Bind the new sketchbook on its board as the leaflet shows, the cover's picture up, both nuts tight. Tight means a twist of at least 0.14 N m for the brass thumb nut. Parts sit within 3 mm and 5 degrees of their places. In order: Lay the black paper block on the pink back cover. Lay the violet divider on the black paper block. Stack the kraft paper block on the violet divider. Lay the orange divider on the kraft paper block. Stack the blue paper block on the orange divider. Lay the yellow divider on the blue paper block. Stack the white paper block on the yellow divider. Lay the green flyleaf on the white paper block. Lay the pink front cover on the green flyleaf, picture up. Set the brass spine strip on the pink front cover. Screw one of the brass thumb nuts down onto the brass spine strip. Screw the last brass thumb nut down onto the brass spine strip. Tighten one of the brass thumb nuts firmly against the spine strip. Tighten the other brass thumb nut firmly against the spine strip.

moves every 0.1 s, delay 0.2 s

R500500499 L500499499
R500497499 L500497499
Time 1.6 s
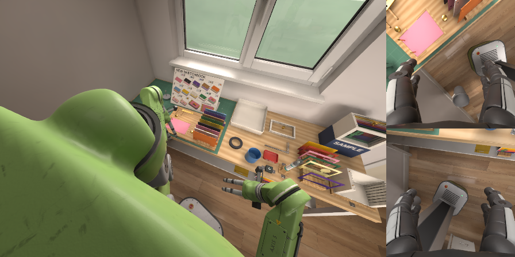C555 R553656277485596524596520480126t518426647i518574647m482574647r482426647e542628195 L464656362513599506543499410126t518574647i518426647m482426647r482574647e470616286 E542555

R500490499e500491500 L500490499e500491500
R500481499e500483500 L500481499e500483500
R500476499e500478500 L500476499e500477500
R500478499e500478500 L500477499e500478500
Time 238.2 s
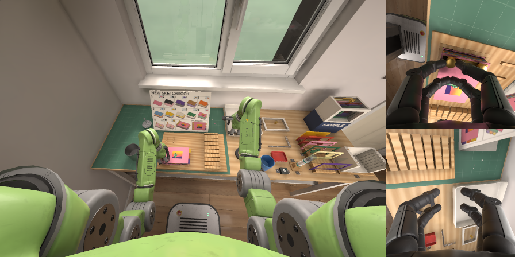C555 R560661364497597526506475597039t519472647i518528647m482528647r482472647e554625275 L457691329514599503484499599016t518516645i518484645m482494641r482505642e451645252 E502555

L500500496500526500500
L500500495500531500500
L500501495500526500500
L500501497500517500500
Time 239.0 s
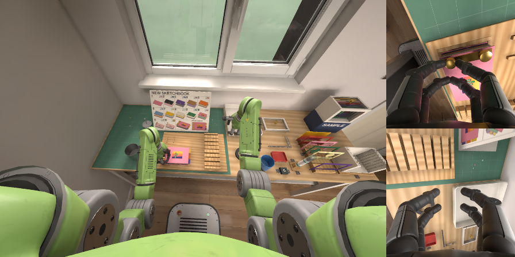C555 R560661364497597526506475597039t519472647i518528647m482528647r482472647e554625275 L457691327513599496532499595015t519515645i518484645m482494642r482505642e452644253 E502555

Lt499492497i500513496m500507497r500493497
Lt499500500i500501500m500501500r500499500
Lt500501500i500499500m500499500r500501500
Lt500501500i500499500m500499500r500501500
Lt500501500i500498500m500498500r500502500
Lt500502500i500498500m500498500r500502500
Lt500504500i500496500m500497500r500503500
Li500496500
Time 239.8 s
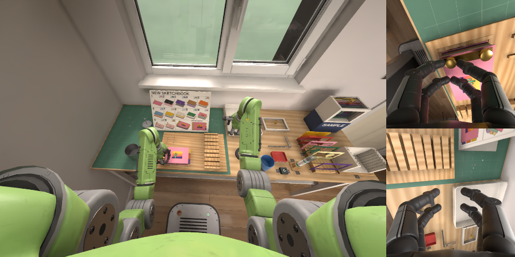C555 R560661364497597526506475597039t519472647i518528647m482528647r482472647e554625275 L457691327514599496532499595021t519519646i518481646m482491643r482508643e451644253 E502555

Lt500500499i500496500
Li500497500
L500497500t500500501i500500501m500493502r500508502
L500492500t499502501m500491503r500510503
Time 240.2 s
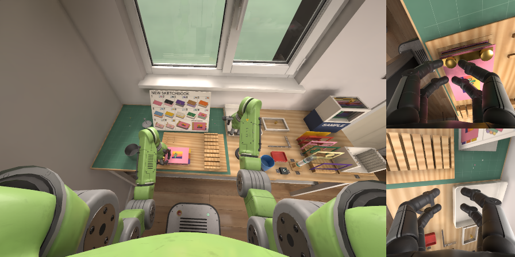C555 R560661364497597526506475597039t519472647i518528647m482528647r482472647e554625275 L457691326514599496532499595027t519520645i518477646m482489643r482510643e451644253 E502555

L498482499t499507501i500496501m500486503r500515503
L495471499t499512501i500490500m500484502r500516502
L489461500r500513501
L483455501
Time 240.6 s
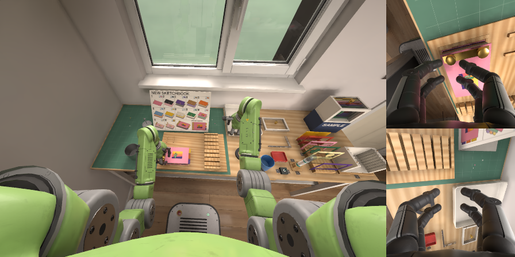C555 R560661364497597526506475597039t519472647i518528647m482528647r482472647e554625275 L456685327514599497532499595038t518528647i518473647m482475646r482525646e451643254 E502555

L482457501m500496500
L484464501
L489476500
L495488500
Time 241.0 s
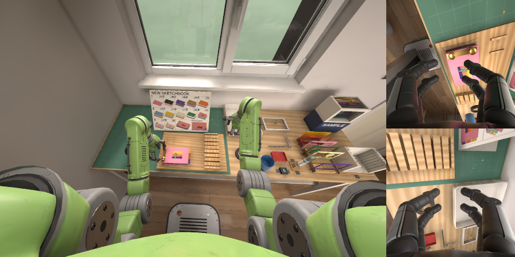C555 R560661364497597526506475597039t519472647i518528647m482528647r482472647e554625275 L450668327514599496532499595050t518533647i518468646m482467646r482532647e450631257 E502555

hold
hold
hold
L499499499
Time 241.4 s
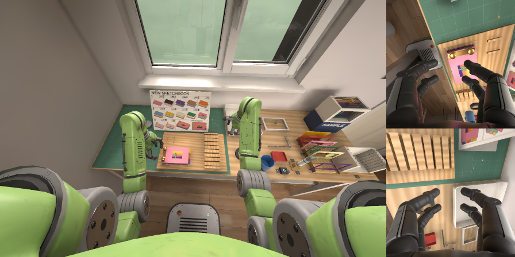C555 R560661364497597526506475597039t519472647i518528647m482528647r482472647e554625275 L449665327514599496532499595050t518533647i518467646m482467646r482532647e450627257 E502555

hold
hold
hold
hold
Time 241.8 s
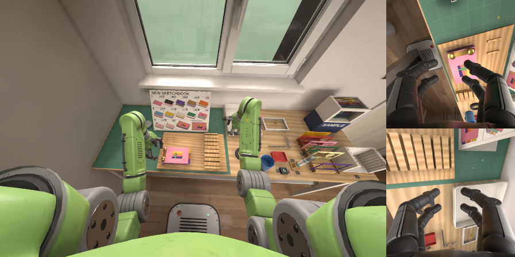C555 R560661364497597526506475597039t519472647i518528647m482528647r482472647e554625275 L448665328514599496532499595050t518533647i518467646m482467646r482532647e450627257 E502555

hold
hold
hold
hold
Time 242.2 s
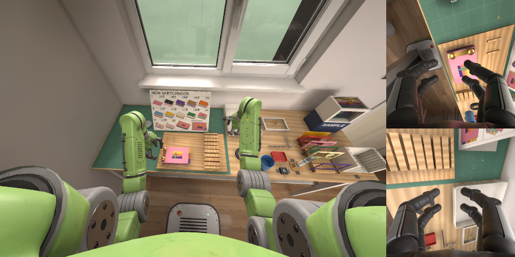C555 R560661364497597526506475597039t519472647i518528647m482528647r482472647e554625275 L448665327514599496532499595050t518533647i518467646m482467646r482532647e450627257 E502555

hold
hold
hold
hold
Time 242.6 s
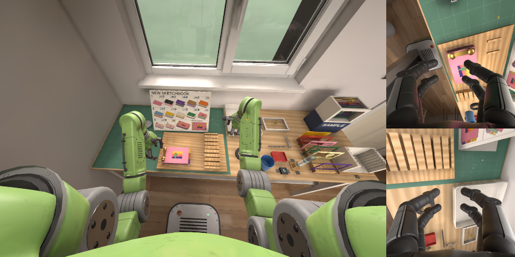C555 R560661364497597526506475597039t519472647i518528647m482528647r482472647e554625275 L448665328514599496532499595050t518533647i518467646m482467646r482532647e450627257 E502555

done
